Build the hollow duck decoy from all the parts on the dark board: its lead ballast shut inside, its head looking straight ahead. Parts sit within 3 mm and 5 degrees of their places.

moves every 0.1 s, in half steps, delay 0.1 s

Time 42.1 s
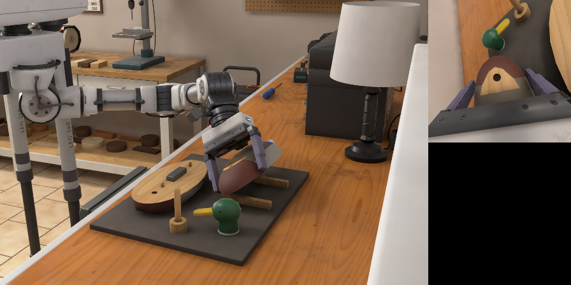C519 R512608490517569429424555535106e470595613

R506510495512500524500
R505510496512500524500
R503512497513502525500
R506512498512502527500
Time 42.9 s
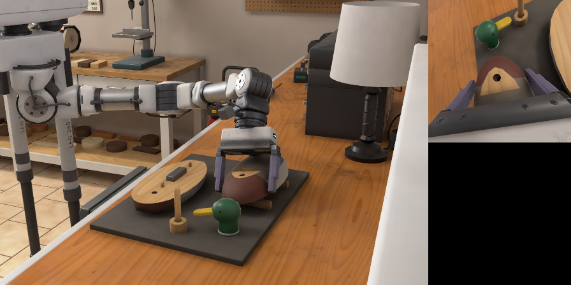C519 R515613489487582444410515542106e472589594

R502514499511500520500
R502510499509500514500
R500506500505500506500
hold
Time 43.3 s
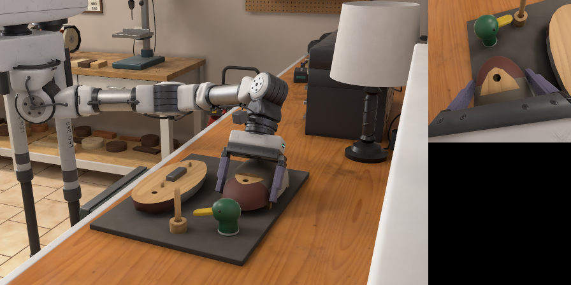C519 R515616489477584450409500542106e472588585

R500504500
hold
R500504500501500504510
hold
hold
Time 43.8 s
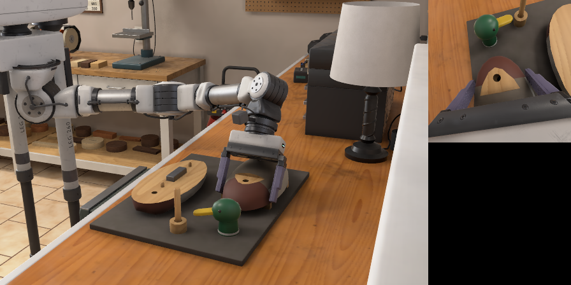C519 R515616489476584450409500542106e472588585

hold
hold
hold
hold
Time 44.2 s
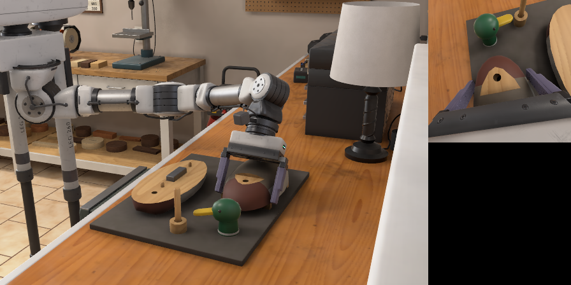C519 R515616489475583451409498542110e472588584

R501502502500500497500
R503502503500498497500
R504502505
hold
hold
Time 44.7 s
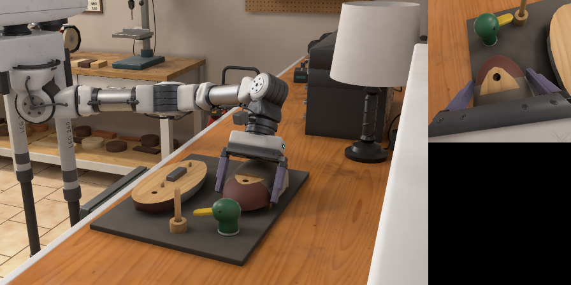C519 R515616489477584451409499542110e472588585

R501502502
hold
hold
R500502500499500498500
R501500502
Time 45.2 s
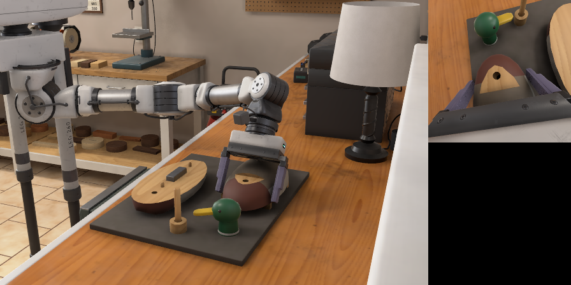C519 R516616489477584451409499542110e472588585

R501500502500500497500
hold
hold
hold
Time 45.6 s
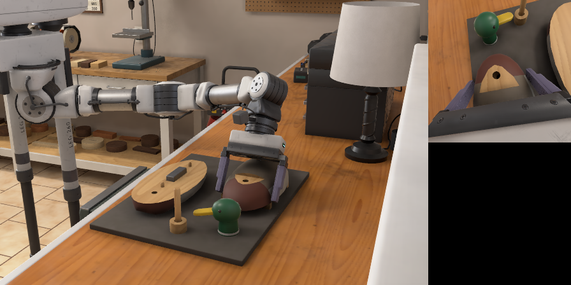C519 R516616490478584450409500541110e472588586

hold
R500500500499500498460
R500500500499500498460
R500502500500500500460
hold
R502502499500500500460
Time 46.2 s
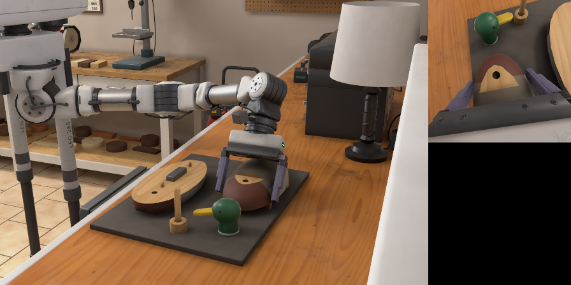C519 R516616490478584450409501541108e472588586

R502502499500500500490
R502502499500500500490
R500502500500500500490
R500498500497500497500
R500494500494500489500
